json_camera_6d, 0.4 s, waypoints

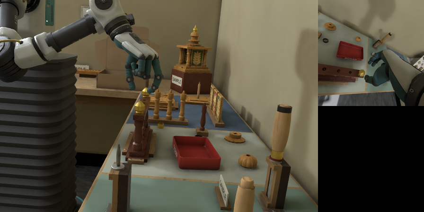R -44 -50 778, -6 97 24, 93 14 -35, 38, tips 15 21 124, 24 73 126, 6 73 125, -10 40 66, -21 39 60. Base. Camera 1117, 7 -97 -23
{"arm": {"position": [-0.044, -0.050, 0.778], "rotation": [0.370, -0.197, 0.908, 0.927, 0.141, -0.348], "gripper": 0.038, "thumb": [0.015, 0.021, 0.124], "index": [0.024, 0.073, 0.126], "middle": [0.006, 0.073, 0.125], "ring": [-0.010, 0.040, 0.066], "little": [-0.021, 0.039, 0.060]}, "base": [0.000, 0.000, 0.000]}

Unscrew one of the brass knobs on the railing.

{"arm": {"position": [-0.050, -0.020, 0.790], "rotation": [0.703, -0.121, 0.701, 0.709, 0.208, -0.674], "gripper": 0.034, "thumb": [0.015, 0.022, 0.125], "index": [0.024, 0.072, 0.125], "middle": [0.006, 0.072, 0.125], "ring": [-0.010, 0.040, 0.066], "little": [-0.021, 0.039, 0.060]}, "base": [0.000, 0.000, 0.000]}
